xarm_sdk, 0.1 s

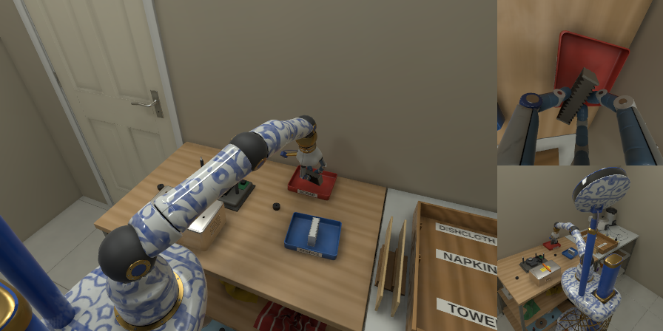R 743 -199 93, 29 -8 -95, 91 -27 30, 22, tips 0 -24 147, 13 11 144, -12 11 144. Base. Camera -167 -409 828, 71 37 -60, 43 -90 -5
arm.set_servo_cartesian([743.5, -199.1, 93.1, 162.4, -0.2, 73.7])
arm.set_gripper_position(131)
arm.move_thumb(0.0, -23.8, 146.6)
arm.move_index(12.6, 11.0, 143.7)
arm.move_middle(-11.7, 11.2, 143.7)
base.move(0.0, 0.0, 0.0)

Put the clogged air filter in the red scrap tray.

arm.set_servo_cartesian([743.9, -198.5, 89.9, 162.1, -0.2, 73.8])
arm.set_gripper_position(42)
arm.move_thumb(0.0, -10.9, 141.5)
arm.move_index(8.6, 3.3, 140.6)
arm.move_middle(-7.3, 3.6, 139.7)
